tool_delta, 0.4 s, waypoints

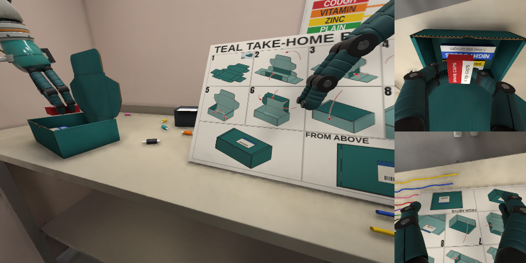R 209 14 129, 4 99 12, -92 -1 38, 126, tips 0 -83 141, 12 82 142, -12 81 142. L -372 49 363, 13 97 21, -85 1 52, 39, tips 0 28 145, 12 -29 146, -12 -28 146. Base. Head 22 19. Camera 162, 0 32 95, 100 0 0

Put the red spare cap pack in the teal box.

R500500500t500499500i500500500m500499500 L500514504498500497485t500491498i500506499m500509498 B500500500 E499500
